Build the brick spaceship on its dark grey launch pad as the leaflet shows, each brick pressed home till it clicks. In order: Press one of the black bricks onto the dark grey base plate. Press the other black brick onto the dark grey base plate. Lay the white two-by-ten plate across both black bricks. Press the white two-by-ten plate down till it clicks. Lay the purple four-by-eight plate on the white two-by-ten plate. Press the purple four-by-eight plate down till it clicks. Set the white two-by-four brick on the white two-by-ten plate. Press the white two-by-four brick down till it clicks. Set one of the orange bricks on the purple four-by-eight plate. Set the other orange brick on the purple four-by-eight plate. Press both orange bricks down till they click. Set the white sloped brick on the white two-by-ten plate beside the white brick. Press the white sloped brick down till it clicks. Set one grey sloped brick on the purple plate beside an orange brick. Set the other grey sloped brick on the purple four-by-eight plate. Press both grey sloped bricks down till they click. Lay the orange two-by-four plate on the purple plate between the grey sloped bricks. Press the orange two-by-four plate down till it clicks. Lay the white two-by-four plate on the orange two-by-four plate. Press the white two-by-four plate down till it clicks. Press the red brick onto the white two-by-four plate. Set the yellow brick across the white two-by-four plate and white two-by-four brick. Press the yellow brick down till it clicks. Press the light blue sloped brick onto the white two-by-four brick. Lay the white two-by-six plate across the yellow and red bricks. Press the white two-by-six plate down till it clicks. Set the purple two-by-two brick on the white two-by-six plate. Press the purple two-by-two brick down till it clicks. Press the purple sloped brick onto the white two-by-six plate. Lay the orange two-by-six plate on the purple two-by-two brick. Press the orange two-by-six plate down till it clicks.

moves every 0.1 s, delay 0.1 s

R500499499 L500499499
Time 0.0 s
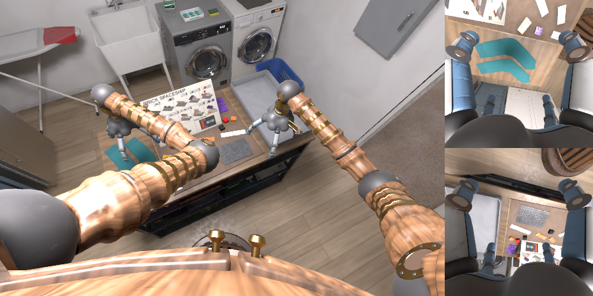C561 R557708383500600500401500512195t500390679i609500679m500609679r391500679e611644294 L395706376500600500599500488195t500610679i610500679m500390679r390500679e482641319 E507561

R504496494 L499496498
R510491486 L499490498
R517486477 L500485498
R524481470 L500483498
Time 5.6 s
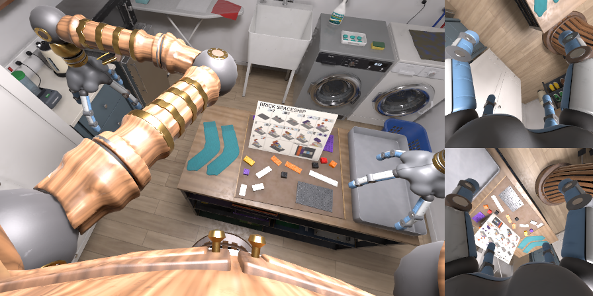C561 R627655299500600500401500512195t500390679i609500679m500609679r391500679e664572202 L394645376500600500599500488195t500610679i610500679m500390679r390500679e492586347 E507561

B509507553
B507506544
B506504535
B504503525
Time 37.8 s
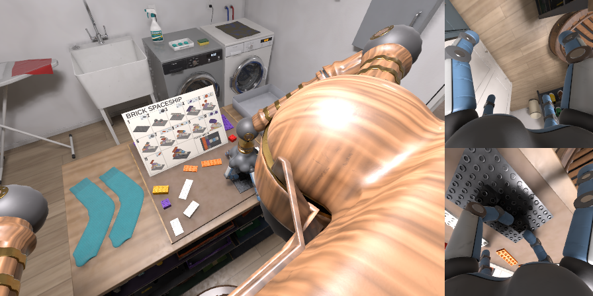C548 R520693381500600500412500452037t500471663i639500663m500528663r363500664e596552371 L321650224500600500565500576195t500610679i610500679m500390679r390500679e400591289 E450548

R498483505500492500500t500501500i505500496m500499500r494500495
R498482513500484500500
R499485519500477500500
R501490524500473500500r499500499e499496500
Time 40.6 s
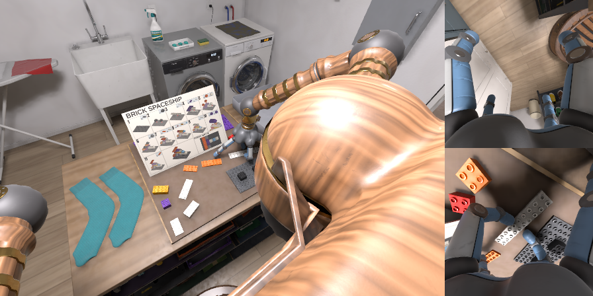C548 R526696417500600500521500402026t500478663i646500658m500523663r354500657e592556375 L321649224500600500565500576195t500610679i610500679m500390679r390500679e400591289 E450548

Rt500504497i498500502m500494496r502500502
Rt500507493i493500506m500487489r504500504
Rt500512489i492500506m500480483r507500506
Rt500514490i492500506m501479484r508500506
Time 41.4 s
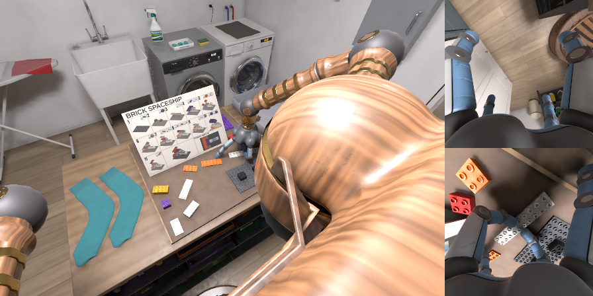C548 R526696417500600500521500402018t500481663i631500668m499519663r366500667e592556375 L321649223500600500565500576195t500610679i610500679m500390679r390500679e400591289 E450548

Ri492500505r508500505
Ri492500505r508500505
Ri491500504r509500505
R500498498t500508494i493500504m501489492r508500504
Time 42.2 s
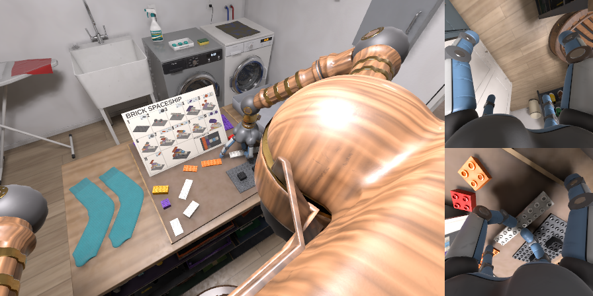C548 R526692415500600500524500403018t500481663i617500676m499519663r383500676e595551372 L321649223500600500565500576195t500610679i610500679m500390679r390500679e400591289 E450548

R509481460500490500500t500507495m501489493e513478486
R507485456500489500500t500508493i499500501m501487491r501500500e509479488
R504492455500489500500t500510492m501485489
R502498458499490500500t500511491i500500499m501483487
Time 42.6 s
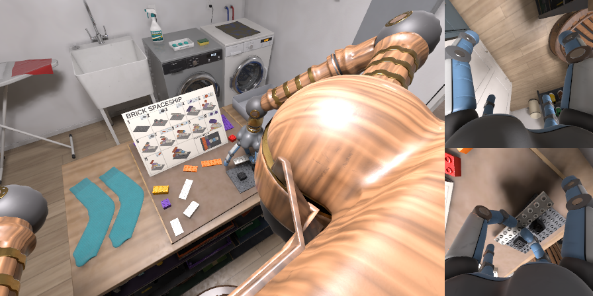C548 R530685398500600501539501408018t500481663i615500678m499519663r386500678e600542366 L321650224500600500565500576195t500610679i610500679m500390679r390500679e400591289 E450548

R502504469499493500500t500512490m501481485
R501508482499495500500t500514489m501479484
R500506491
hold
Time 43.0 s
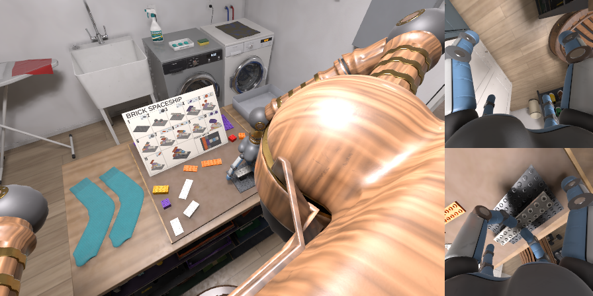C548 R530687387500600500548500412018t500482663i615500677m499519663r385500677e602544365 L321650224500600500565500576195t500610679i610500679m500390679r390500679e400591289 E450548

Rt500510492i500500501m501484488r501500500
Rt500507495i498500501m501490493r502500501
R500499499t500506495i499500501r501500501
R501502499501502500500
R500504499502503500500i501500500r499500500
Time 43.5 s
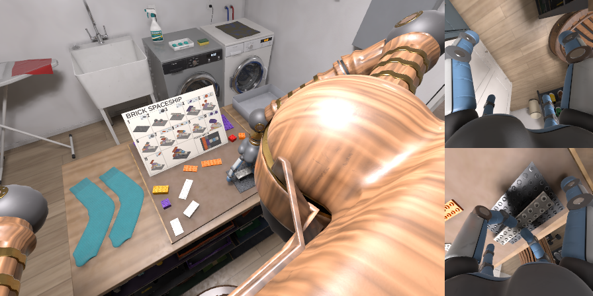C548 R530688386500600500548500412018t500481663i614500678m499519663r386500678e602544365 L321650224500600500565500576195t500610679i610500679m500390679r390500679e400591289 E450548

R500504499501502500500
R500502498
R500501498
R500501498
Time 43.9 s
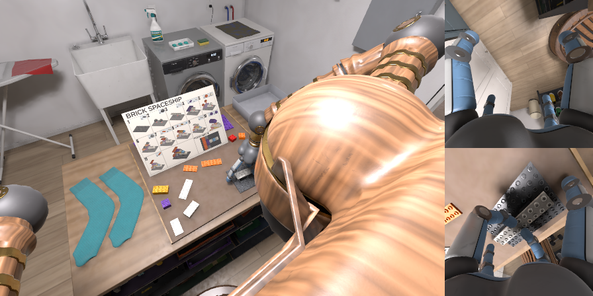C548 R530689386500600501545501411018t500481663i615500678m499519663r385500678e602546365 L321650224500600500565500576195t500610679i610500679m500390679r390500679e400591289 E450548

Rt500507495m502489492r499500499
Rt500508494i501500499m502487491
Rt500510493m501485489
Rt500511492m501483488
Rt500513490m501480485
R500499499t500514490m502479484
Rt500511492m501484488
Rt500504497m500494496
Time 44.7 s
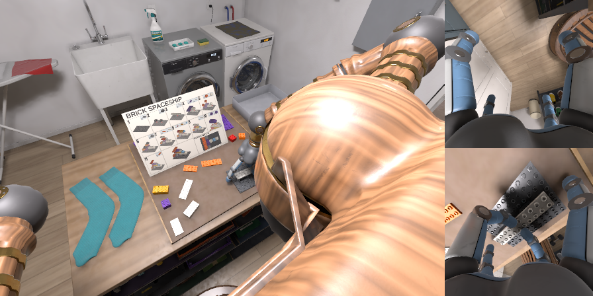C548 R531690386500600501545501411019t500481663i616500677m499519663r384500677e602546365 L321650224500600500565500576195t500610679i610500679m500390679r390500679e400591289 E450548

Rt500499500m500501500
Rt500498500
Rt500497500m500502500
Rt500496500i505500498m500504500r494500498
Rt500496500i517500491m500505500r482500491
Rt500497500i520500488r480500488
Ri519500488r484500490
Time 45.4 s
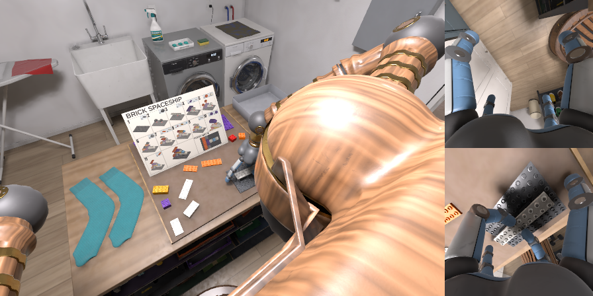C548 R530690386500600501545501411027t500476663i626500672m499523663r373500672e602546365 L321650224500600500565500576195t500610679i610500679m500390679r390500679e400591289 E450548

Ri513500490m501501500r487500490
R500498498i509500493r490500492
R500493498i506500495
R500488498t500503500m500497500r496500497
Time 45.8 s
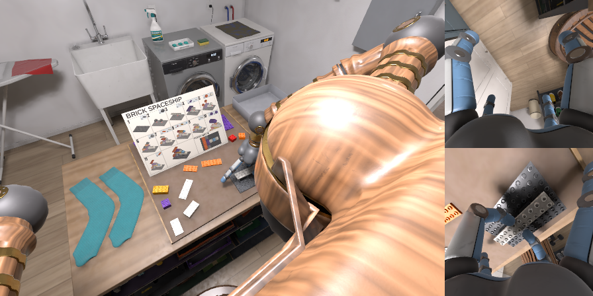C548 R530689386500600501545501411030t500475663i643500660m500525663r357500660e602545364 L321650224500600500565500576195t500610679i610500679m500390679r390500679e400591289 E450548

R500490498t500505500m500495500
R499494498m500495500
R499496499500499500500t500505500m500495500
R499496499t500505500m500495500
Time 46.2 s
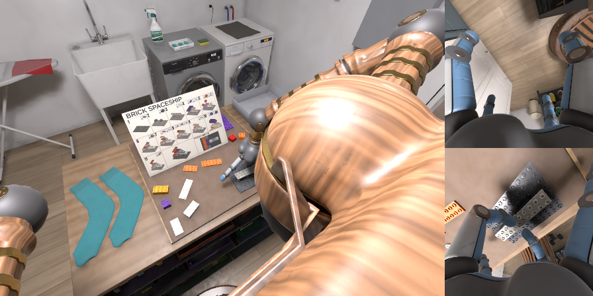C548 R530686386500600501545501411021t500480663i646500658m500520663r356500659e602542364 L321650224500600500565500576195t500610679i610500679m500390679r390500679e400591289 E450548

R498497498500499500500t500505500m500495500
Rt500505500m500494499
R499501498t500505500m500494499
R499502498499499500500t500505500m500495500
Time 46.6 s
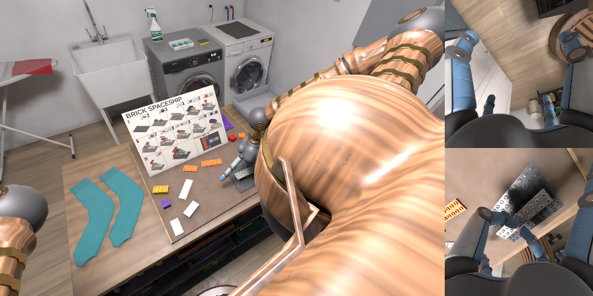C548 R530685386500600501547501412008t500487663i646500658m500514663r356500659e602542364 L321650224500600500565500576195t500610679i610500679m500390679r390500679e400591289 E450548

R498502498t500505500m500495500
R498502498t500505500m500495500
R499504498t500500499m500499499
R500507498t500504497i497500502m500493495r500500499
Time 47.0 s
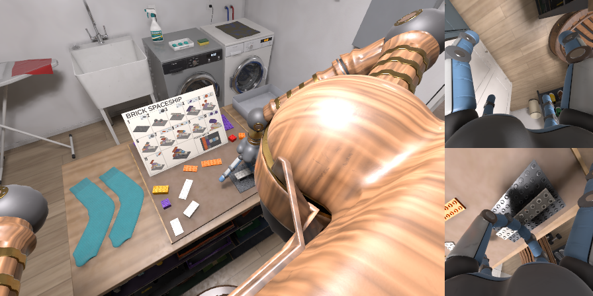C548 R529687386500600500547500412000t500492663i646500658m500509664r356500659e601544365 L321650224500600500565500576195t500610679i610500679m500390679r390500679e400591289 E450548

R501508498t500502498i493500506m500496497r504500503
R501508498t500503498i492500506m500495497r507500505
R500508499t500502499i492500506m500497498
R500510499t500506497i492500506m500490494r498500499
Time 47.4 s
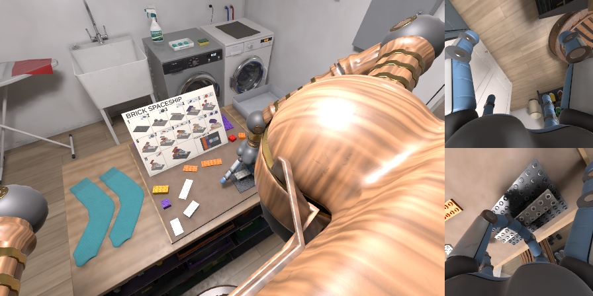C548 R529690386500600500548500412000t500493661i639500663m500508661r366500667e601547366 L321650224500600500565500576195t500610679i610500679m500390679r390500679e400591289 E450548

R500512499t500511493i493500505m500484488r497500497
R501511499t500512491i492500505m500480485r499500499
R501511499i492500505r501500501
Ri492500505m500481487r501500500
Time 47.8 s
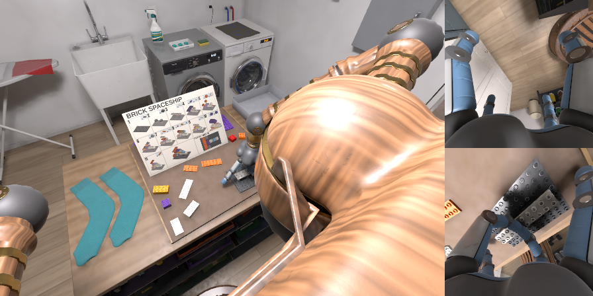C548 R529691387500600500548500412000t500494659i629500670m500507659r370500670e601548367 L321650224500600500565500576195t500610679i610500679m500390679r390500679e401591290 E450548

R501510498i491500505
Ri492500504r500500499
R501508498
R501501498i495500502r496500497
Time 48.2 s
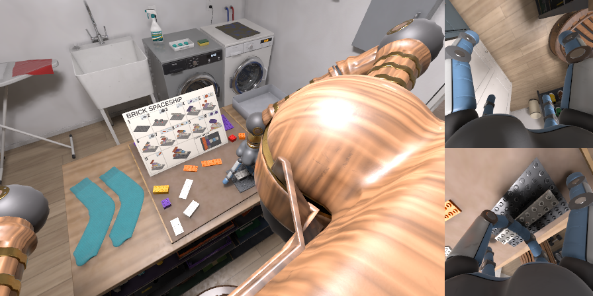C548 R529691386500600501548500412000t500494659i619500675m500507659r376500674e601548367 L321650224500600500565500576195t500610679i610500679m500390679r390500679e401591290 E450548

R501493499t500511494i497500501m500482488
R502486503500502500500t500502500i506500497m500493496r491500494
R504480508500505500500t500483509i520500489m500516507r482500487
R509478520500511500500t500469512i522500487m500528511r484500489
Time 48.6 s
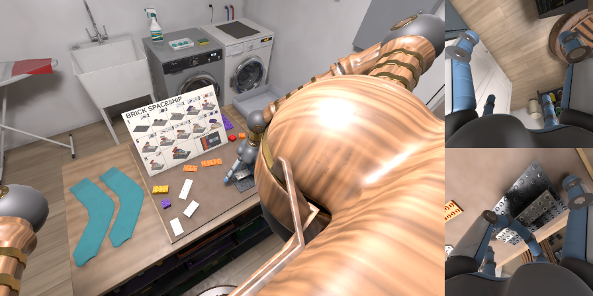C548 R529687387500600500545500411000t500493662i620500675m500507662r375500673e602543364 L321649224500600500565500576195t500610679i610500679m500390679r390500679e400591289 E450548

R514478534500517500500t500469510i519500487m500533511r480500484e500485496
R517480542500520500500t500480505i513500490r487500489e500489497
R517481546500521500500r493500493e498494500
R516482547500522500500r497500497e496499503
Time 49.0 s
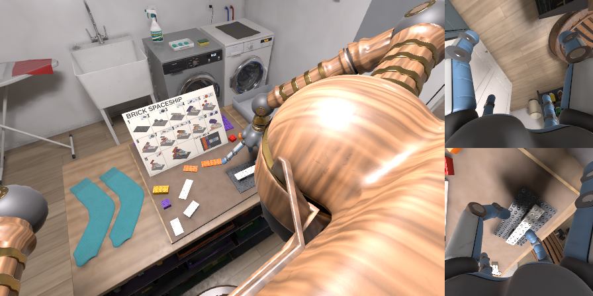C548 R536678403500600500521500402060t500459674i644500659m500539673r356500660e602538363 L321650224500600500565500576195t500610679i610500679m500390679r390500679e400591289 E450548

R514483547500522499500t500496501r496500496e494502506
R511484548500522499500t500500498r495500496e491505510
R507486549501522499500e487507514
R501489550501521499500t500502499r497500497e481510519
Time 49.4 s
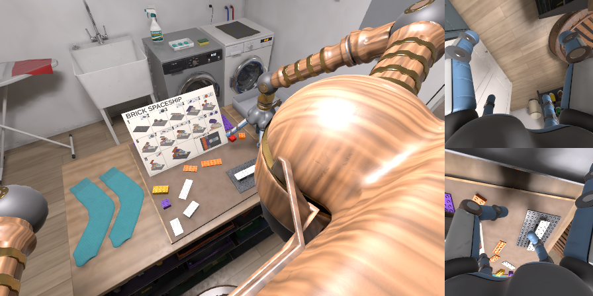C548 R541671425501600499486499401064t500457674i646500658m500541673r355500659e599539366 L321650224500600500565500576195t500610679i610500679m500390679r390500679e400591289 E450548

R495493550501521500500r500500499e477516523
R487497550501520500500e471517526
R481500548501518499500e465520529
R476502545501517499500r499500500e460522530
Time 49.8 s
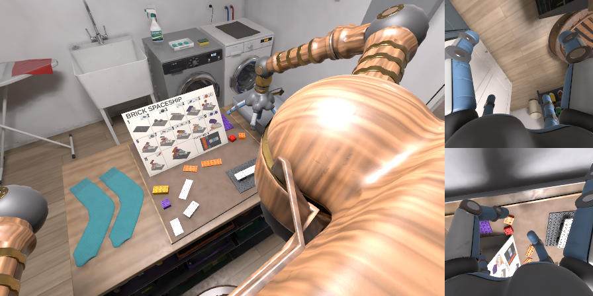C548 R538669448500600498455498410063t500459674i646500658m500542673r355500658e587546376 L321650224500600500565500576195t500610679i610500679m500390679r390500679e400591289 E450548

R473505544501517499500e457524528
R470508541501516499500e452527528
R467511537501516499500e450529525
R464516531501516499500e449531521
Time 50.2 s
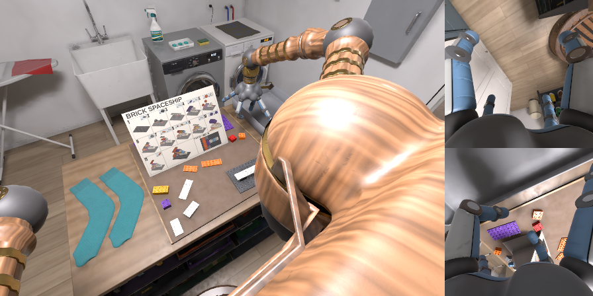C548 R526672467500600497434498425063t500459674i646500658m500542673r354500657e568557387 L321650223500600500565500576195t500610679i610500679m500390679r390500679e400591289 E450548

R461521523502515499500
R460525511502513499500
R460527500502511499500
R468522494501508499500e475527504
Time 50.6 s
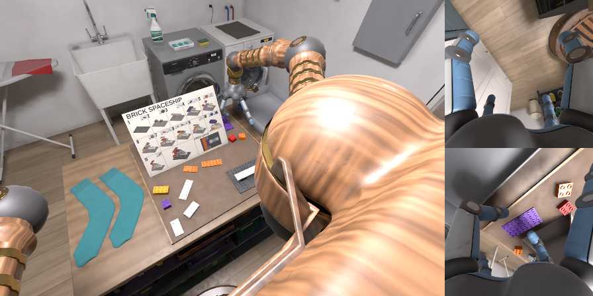C548 R509683476501600497418499442063t500459674i646500658m500542673r354500657e551569393 L322650223500600500565500576195t500610679i610500679m500390679r390500679e401591288 E450548

R477515492501505499500
R489506494
R497500497
hold
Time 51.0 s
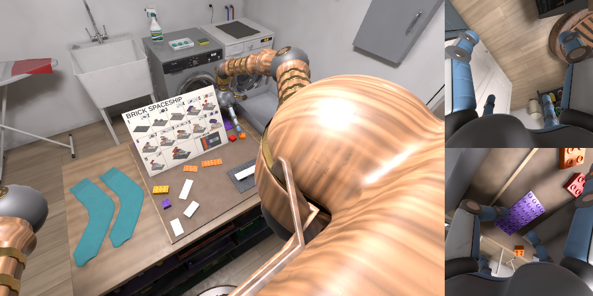C548 R500688474502600498415500448063t500459674i646500658m500542673r354500658e548573393 L322650223500600500565500576195t500610679i610500679m500390679r390500679e401591289 E450548

R500499498
hold
hold
R500506499
R500514499
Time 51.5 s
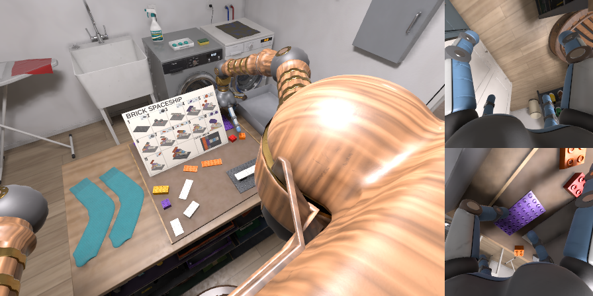C548 R500689474502600498415500447063t500459674i646500658m500542673r354500658e547574393 L322650223500600500565500576195t500610679i610500679m500390679r390500679e401591289 E450548

R500517498500499500500
R500514498t500502497m500497496
R500508498t500506493m500492490
R499503498t500511491m500492494
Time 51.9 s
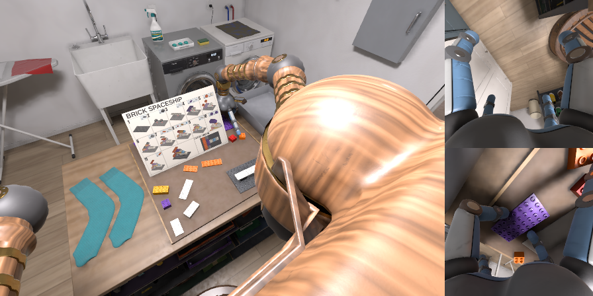C548 R500696474502600498415500447060t500460672i646500658m500539671r354500658e545579393 L322650223500600500565500576195t500610679i610500679m500390679r390500679e401591289 E450548

R500500498t500506497i499500501m500497499r501500501
R500499498i496500504m499494499r504500504
Rt500501501i493500506m500493498r507500506
Rt500503498i491500507m500491495r509500507
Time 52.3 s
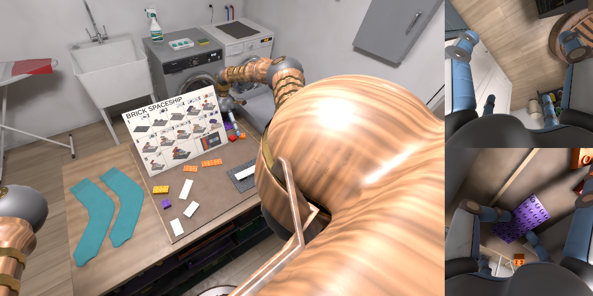C548 R500696474502600498415500447052t500465668i644500660m500536668r356500660e545579393 L322650223500600500565500576195t500610679i610500679m500390679r390500679e401591289 E450548

Rt500505496i492500506m500490494r508500506
Rt500507495i492500506m500489494r508500506
R500499499t500508495i492500506r508500505
R502491502501501501500m499489494r508500505
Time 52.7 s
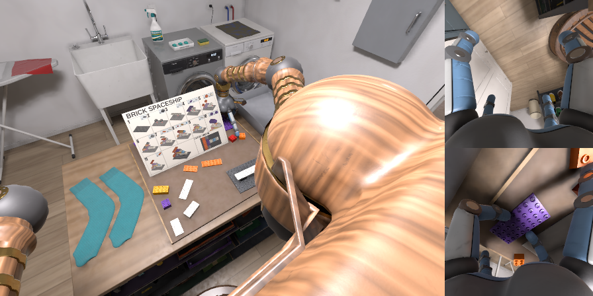C548 R500696474502600498415500447053t500463668i637500665m501536667r366500668e545580393 L322650223500600500565500576195t500610679i610500679m500390679r390500679e401591289 E450548

R506480505501503501500i492500506r508500505e498490502
R514470508501506500500i493500505r508500505
R521465508500507500500r508500504
R530468498500506500500i499500500r505500502
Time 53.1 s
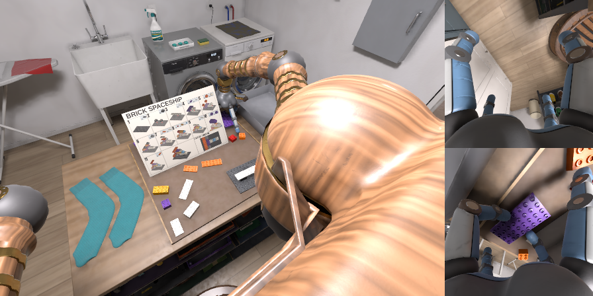C548 R504687477502600498412501452053t500463668i629500671m502536667r376500674e549573393 L322650223500600500565500576195t500610679i610500679m500390679r390500679e401591289 E450548

R537473485500505500500t500507496i501500499r503500501e536477493
R539481472r504500502e543474488
R537488463500502501500e545476485
R529494455e541477483
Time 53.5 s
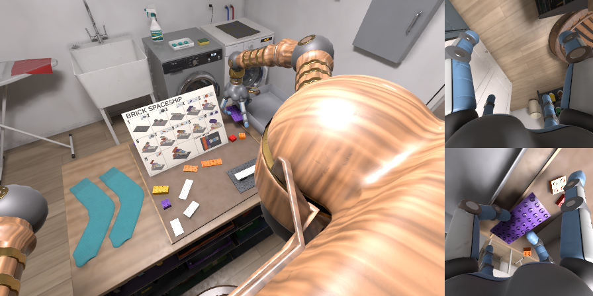C548 R520678470502600499409501458053t500463668i624500674m502536667r382500676e569560387 L322650223500600500565500576195t500610679i610500679m500390679r390500679e401591289 E450548

R519498449499499500500e534479483
R510499447e526480485
R504502445e522484486
R499502444499499500500e518485487
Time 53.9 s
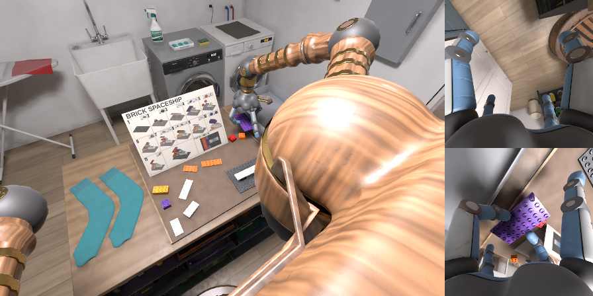C548 R527677448502600499409501458053t500463668i624500674m502536667r384500677e583548379 L321650223500600500565500576195t500610679i610500679m500390679r390500679e400591289 E450548

R498503444m497489493r501500500e513485489
R496504445499499500500e510488491
R495503445499499501500e509491492
R494504444499498500500e516503490
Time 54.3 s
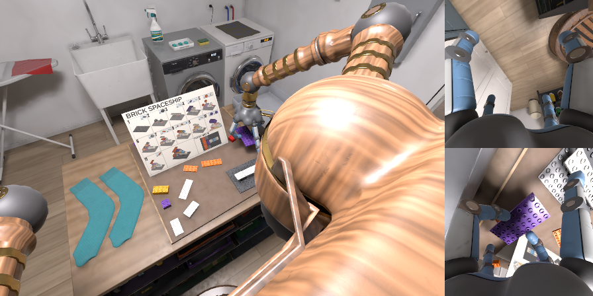C548 R526679424502600499410501456053t500463668i624500674m501535666r385500677e589541374 L321650223500600500565500576195t500610679i610500679m500390679r390500679e400591289 E450548

R494504445499498500500
R493505446
R492505446499498500500
R492507447499498500500
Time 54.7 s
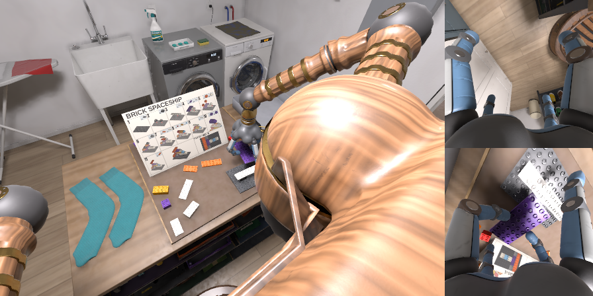C548 R523681400501600499411501454053t500463668i624500674m500535666r385500677e595542370 L321650224500600500565500576195t500610679i610500679m500390679r390500679e400591289 E450548

R493508451499498500500e501506501
R495508463e499508503
R497508477e498509504
R499505489
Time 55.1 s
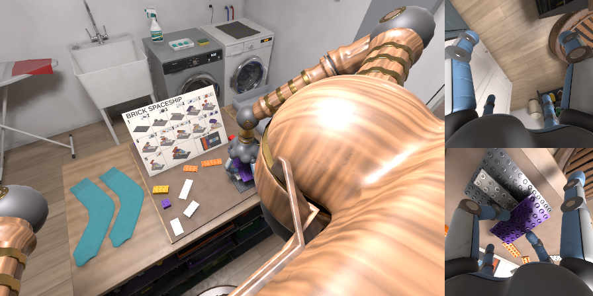C548 R520685382502600498412501452053t500463668i624500674m500535666r385500677e596545370 L321650224500600500565500576195t500610679i610500679m500390679r390500679e401591289 E450548

hold
R500499498
hold
R500499498500499500500
R499500499500496498500
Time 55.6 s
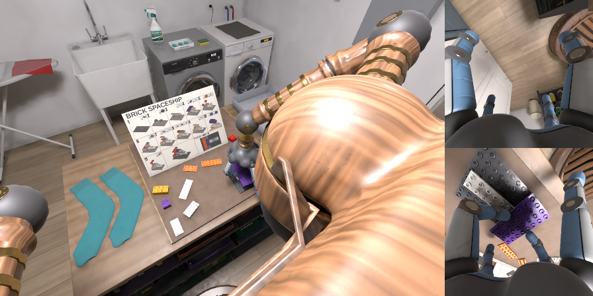C548 R520686380502600498412500452053t500463668i624500674m500535666r385500677e595545370 L321650224500600500565500576195t500610679i610500679m500390679r390500679e400591289 E450548

R498501499500494497500
R498501498500495498500
R499502498
R500502498
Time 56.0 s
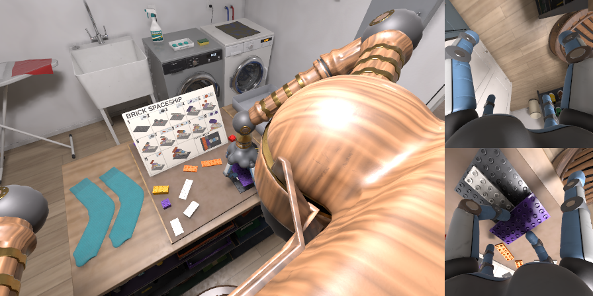C548 R520687380505600498416503446053t500463668i624500674m500535666r385500677e593545373 L322650224500600500565500576195t500610679i610500679m500390679r390500679e401591289 E450548

R501502499
R501501499
R500501499
R500501499
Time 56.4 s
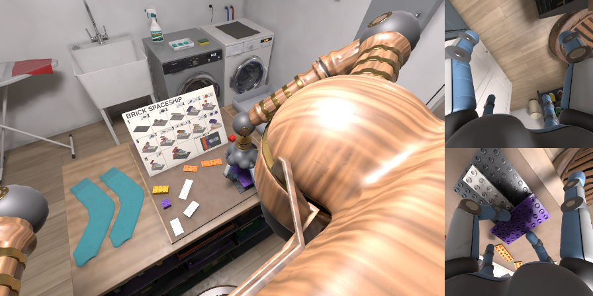C548 R520688380505600498416503446053t500463667i624500674m500536666r385500677e592546373 L321650224500600500565500576195t500610679i610500679m500390679r390500679e401591289 E450548

hold
hold
R501501499
R502500500
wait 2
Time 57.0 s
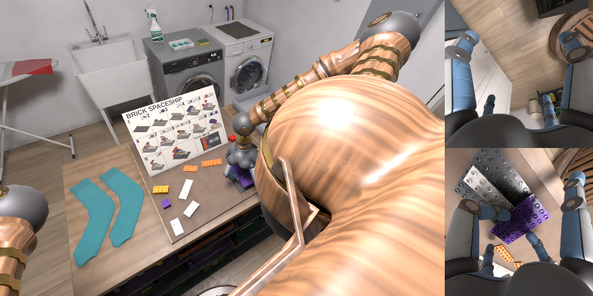C548 R520688381505600498416503446053t500463667i624500674m500536666r385500677e593546373 L322650224500600500565500576195t500610679i610500679m500390679r390500679e401591289 E450548

hold
R500499499
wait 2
R500498498t500504498i503500498m500494497
Rt500499500i501500500m500499500
Rm500501501
R500497499t500498502m500502503
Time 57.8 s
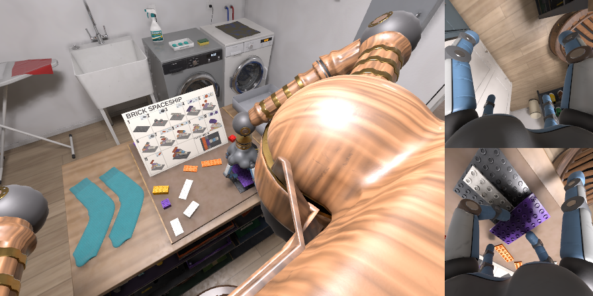C548 R520688380505600498416503446054t500462667i624500674m500536666r385500677e593546373 L321650224500600500565500576195t500610679i610500679m500390679r390500679e401591289 E450548

R500491499t500499503i502500499m500504505r498500499
R500486498t500501502i522500483m500497496r469500480
R500489498501501500500t500507495i521500484
R501495498t500507493
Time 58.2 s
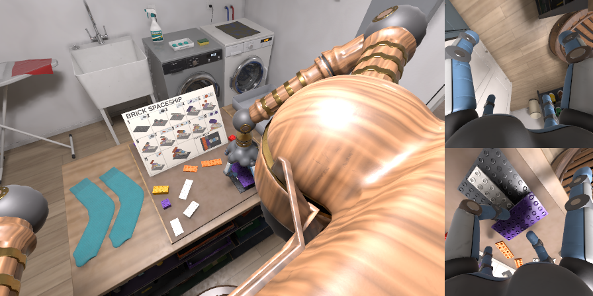C548 R520684380505600499415503447051t500464669i638500664m500535665r362500664e593543372 L321650224500600500565500576195t500610679i610500679m500390679r390500679e401591289 E450548

R501498499t500504494m500496498
R500498499500501501500t500500498m500496499
R500498499m500495500
R500498499500501501500t500501500m500495500
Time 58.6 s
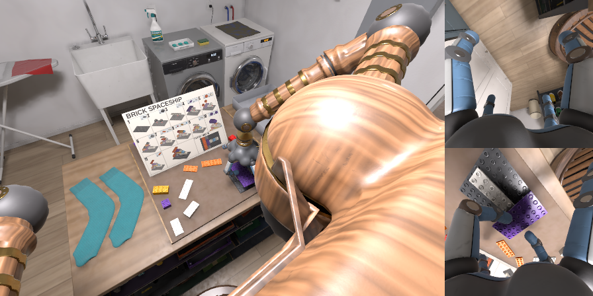C548 R520683380504600499415503448043t500467663i644500659m500530663r354500658e594542371 L321650224500600500565500576195t500610679i610500679m500390679r390500679e401591289 E450548

R500497498t500502500m500495500
R500497498501501501500t500503500m500495500
Rm500495500
Rt500506500m500495500
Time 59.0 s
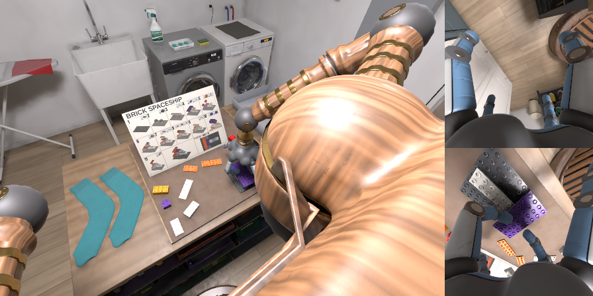C548 R520682381503600499414502449035t500470663i644500659m500524663r354500658e595542370 L321650224500600500565500576195t500610679i610500679m500390679r390500679e401591289 E450548

R500499499500501501500m500494500
Rt500505500m500494500
R501500499t500505500m500494500
R501501498501501500500t500505500m500494500
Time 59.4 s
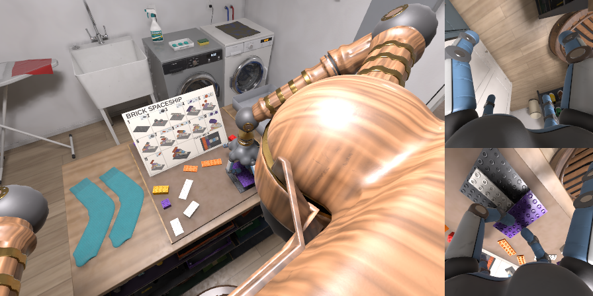C548 R520683381502600499414501450021t500477663i644500659m500518663r354500658e596542370 L321650224500600500565500576195t500610679i610500679m500390679r390500679e400591289 E450548

R500501498t500505500m500494500
R500501499t500505500m500494500
R500502499500500501500t500505500m500494499
R500502499500501501500t500505500m500494499
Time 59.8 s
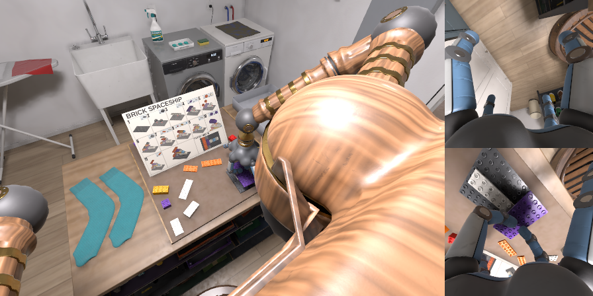C548 R520684381501600500413501451008t500483663i644500659m500511664r354500658e596543369 L321650224500600500565500576195t500610679i610500679m500390679r390500679e401591289 E450548

R501501499t500505499m500495499
R501501499t500505500
R500502498501501501500t500505500
R500502498t500505500
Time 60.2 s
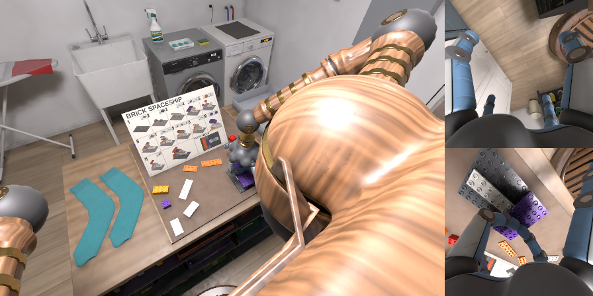C548 R520685381500600500412500452000t500489663i644500659m500507663r354500658e597545369 L321650224500600500565500576195t500610679i610500679m500390679r390500679e401591289 E450548

R501504498t500501499
R501507499t500502498i499500500m500496497r503500503
R500508499i497500502r506500505
R500508499i496500503r507500506
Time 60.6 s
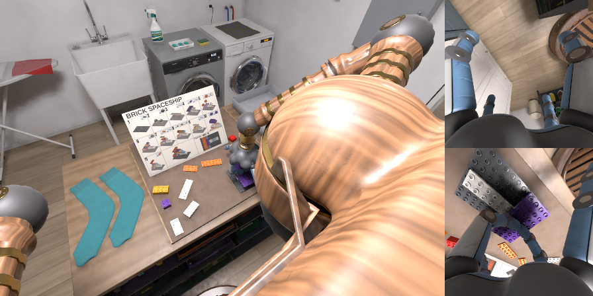C548 R520688381500600500412500452000t500491663i640500663m500506663r357500660e597548370 L321650224500600500565500576195t500610679i610500679m500390679r390500679e400591289 E450548

R500508499i499500501r508500506
R500510499t500506496m500490493r507500505
R500512499t500511493i501500499m500483487r508500506e494509506
R500511499t500513491i497500502m500480484r508500505e496507505
